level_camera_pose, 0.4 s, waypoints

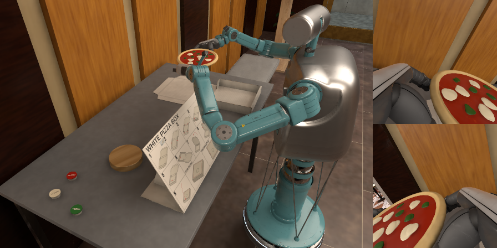R 61 568 1344, -32 44 -84, -92 5 38, 94, tips 16 -7 123, 21 97 126, 4 106 126. L 10 568 1212, 33 43 84, 94 -4 -34, 93, tips 18 7 123, 21 -95 127, 4 -106 125. Base. Camera 885, -1 59 81, 100 2 0
R515642586468544416408505538094t500500500i500500500m500500500 L502642553533543584594496466093t500500500i500500500m500500500 B500500500

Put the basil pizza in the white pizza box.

R515642586468544416408505538092t501500500i500496501 L503642553533543584594496466093t501500500i500498499 B494485498
